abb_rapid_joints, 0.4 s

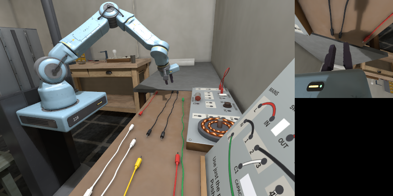R joints -60 51 -49 103 -87 -59 50, 537 315 86, 12 34 -93, -88 -40 -26, 21. Torso joints 509. Base. Camera 693 -494 304, -31 88 -35, 95 31 -7
MoveAbsJ [-60.4,51.4,-48.5,102.6,-86.7,-59.3,49.5], vmax, fine, tool0;
g_MoveTo 20.9;
Set_torso [509.1];
Set_base [0.0,0.0,0.0];

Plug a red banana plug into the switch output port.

MoveAbsJ [-57.5,47.8,-41.4,110.4,-79.3,-62.4,54.6], vmax, fine, tool0;
Set_base [0.0,-0.1,0.0];
